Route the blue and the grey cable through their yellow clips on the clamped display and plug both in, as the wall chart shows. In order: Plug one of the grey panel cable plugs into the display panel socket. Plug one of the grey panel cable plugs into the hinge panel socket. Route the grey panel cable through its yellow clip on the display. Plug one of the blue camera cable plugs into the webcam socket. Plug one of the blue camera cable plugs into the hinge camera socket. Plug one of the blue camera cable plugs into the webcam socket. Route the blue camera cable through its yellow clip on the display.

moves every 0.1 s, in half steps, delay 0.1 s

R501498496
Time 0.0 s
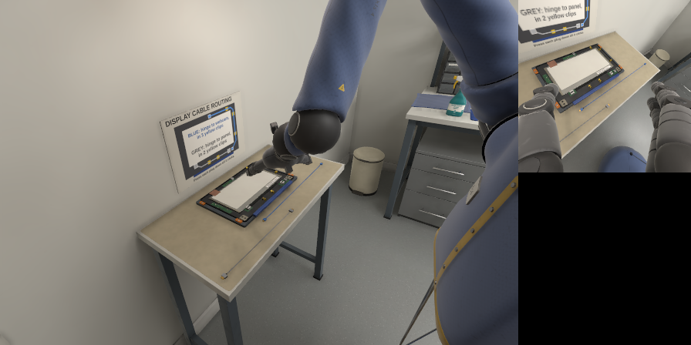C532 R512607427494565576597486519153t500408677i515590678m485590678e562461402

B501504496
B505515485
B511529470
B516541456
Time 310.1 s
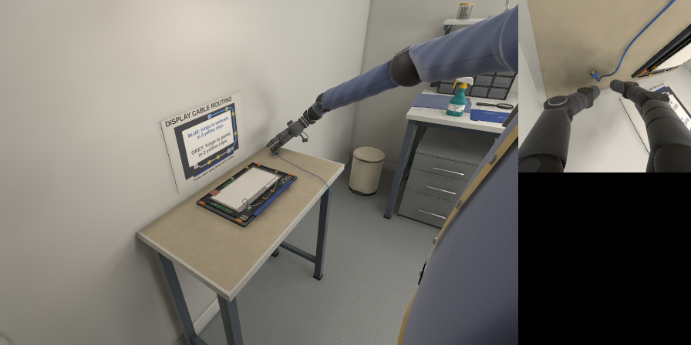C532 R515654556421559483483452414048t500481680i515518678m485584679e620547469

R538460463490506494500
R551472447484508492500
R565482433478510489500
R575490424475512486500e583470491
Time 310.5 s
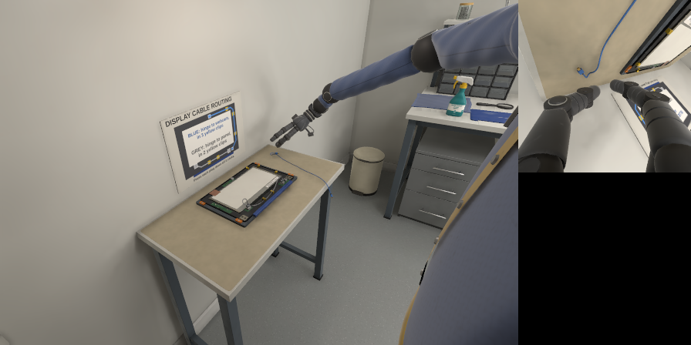C532 R522646550423561483477448418048t500481680i515518678m485584679e636537470

R577494418473512485500
R578494414474512484500
R576494416473512485500
R577496416473512485500
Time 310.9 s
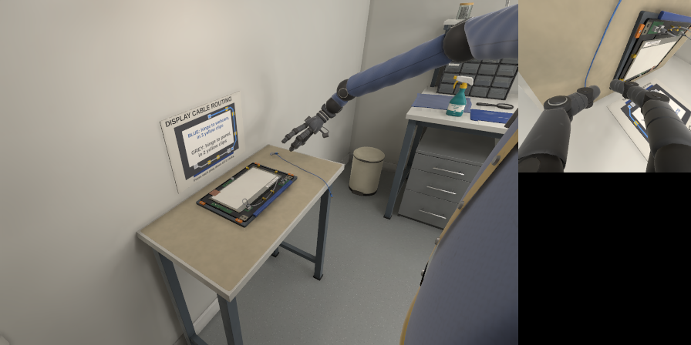C532 R540645531428566479462437432048t500481680i515518678m485584679e662529466

R577496416473512485500
R578496414472512483500e561480476
R578496414472512483500e555480479
R575498417473512485500e551482479
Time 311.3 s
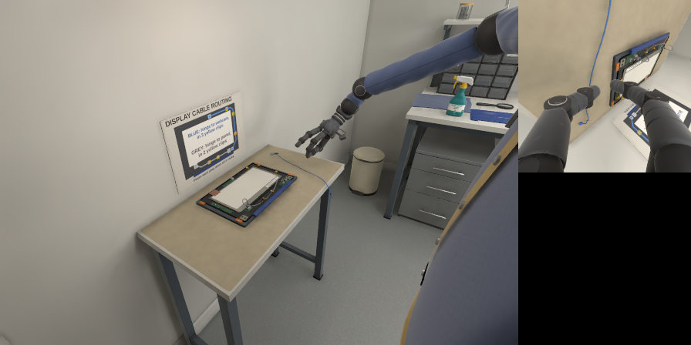C532 R554645516432569474450431447048t500481680i515518678m485584679e674526461

R570504418477510487500e550490476
R561512419480508490500e543494478
R549524418486506492500
R540532419491504495500
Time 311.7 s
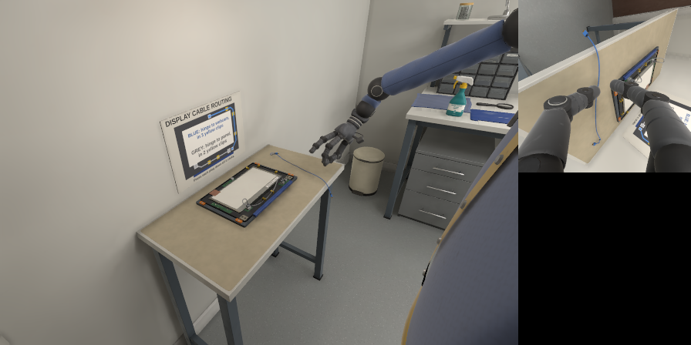C532 R569646499436571469440429463048t500481680i515518678m485584679e687522455

R529540419494500498500
R524544421
R522546421
R522542427
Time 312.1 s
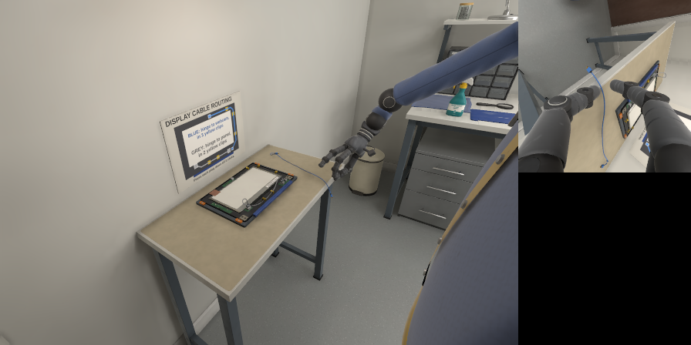C532 R576655483438571467437429467048t500481680i515518678m485584679e694522451

R514526452
R505508481
hold
hold
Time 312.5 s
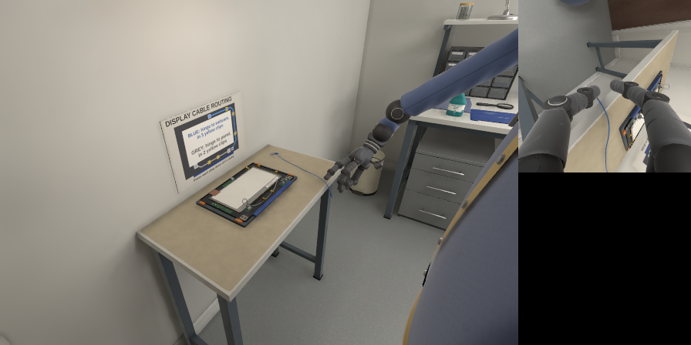C532 R579661473438571467438429467048t500481680i515518678m485584679e696523449

hold
hold
Rt500490496i500480491
hold
Rt500488497
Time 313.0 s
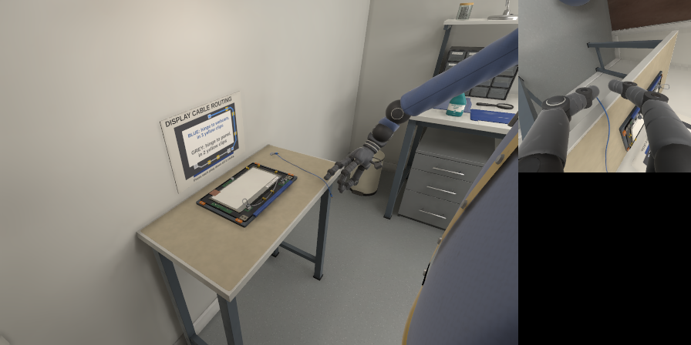C532 R579661473438571467438429467048t500474678i515505672m485584679e696523449

Rt500484499
hold
hold
hold
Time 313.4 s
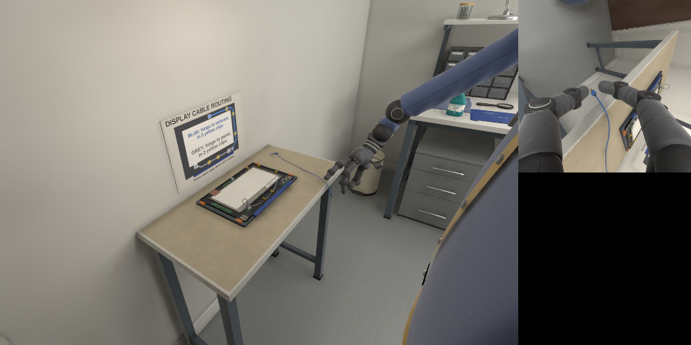C532 R579661473438571467438429467059t500460677i515499669m485584679e696523449

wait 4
R499498497
hold
R501498498
hold
hold
R498500499502492507500
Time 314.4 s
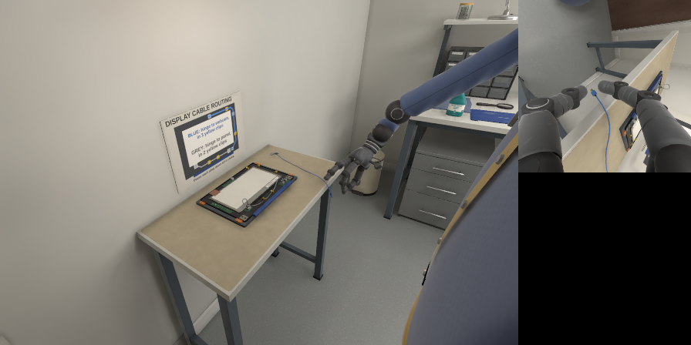C532 R579661474438571467438429467061t500458677i515499669m485584679e696523449

R497502503503484514500
R498506506502482518500
R498506506502482518500
R496504505502480518500
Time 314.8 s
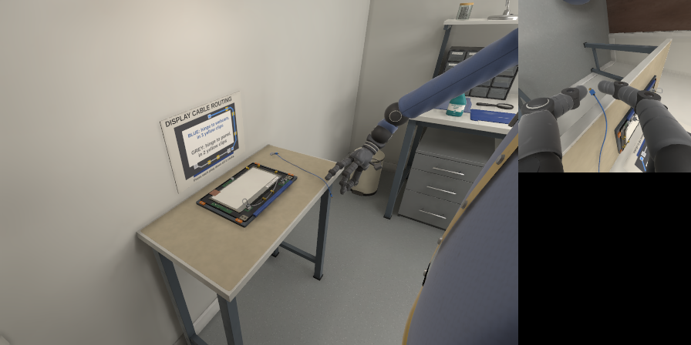C532 R578662474435566462447425461061t500458677i515498669m485584679e693525451

R496504505502480518500
R498504506502480518500
R497504503502480518500
R497504503502482518500
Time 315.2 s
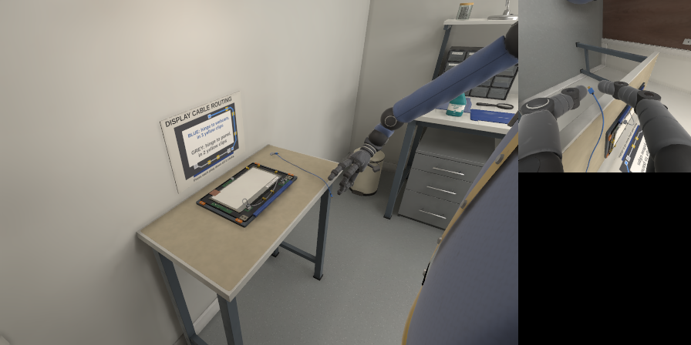C532 R577664476433557452465419453061t500458677i515498669m485584679e686530455

R497506503502482518500
R498506506502480518500
R496504505502482518500
R497500501502488511500
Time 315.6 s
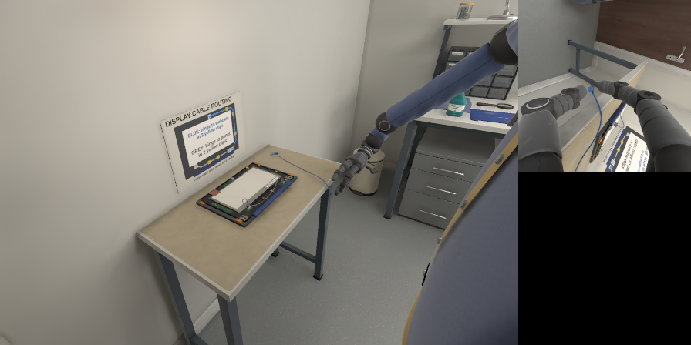C532 R577665477434549444481416449061t500458677i515498669m485584679e680533457

R499498497
hold
hold
Rt500504500i500494494
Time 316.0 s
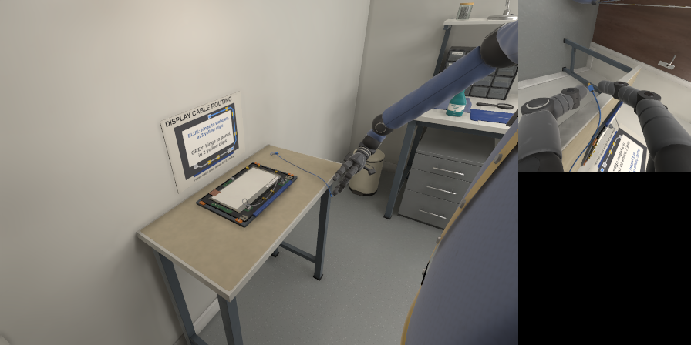C532 R576666477434546441488416447061t500458677i515498669m485584679e677535458

hold
Rt500503500
hold
hold
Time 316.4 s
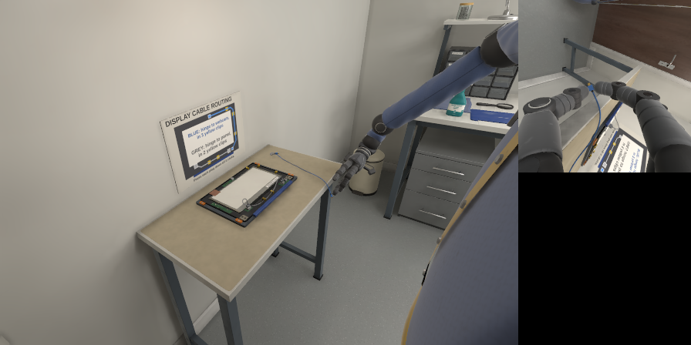C532 R576666477434547441488416447055t500462677i515493663m485584679e677535458

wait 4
R500498494503514493500e523492490
R500496489508526486500
R501492487510532485500
R498492489510534485500
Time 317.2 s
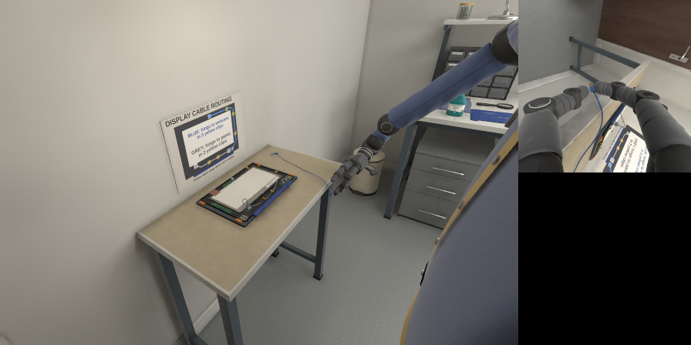C532 R576666477431553450477419447054t500462677i515493663m485584679e683532456

R498494489510534485500
R496494488510534485500
R496494488511534483500
R498494489511534483500
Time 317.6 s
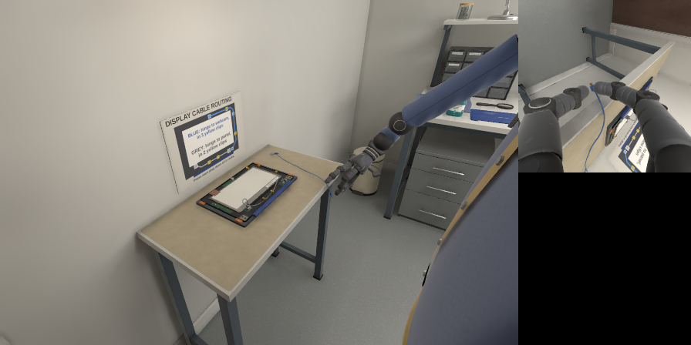C532 R575666475429564471455426449054t500462677i515493663m485584679e694527450

R496494488510534485500
R495496490510534485500
R493496491510534485500
R493498491510532485500
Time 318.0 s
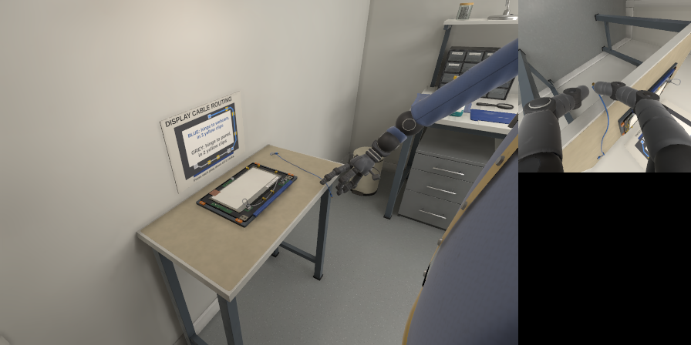C532 R575665474432573493435436458054t500462677i515493663m485584679e701523446

R491500490511532483500
R490500492511532483500
R488498493511534483500
R488498493510534485500
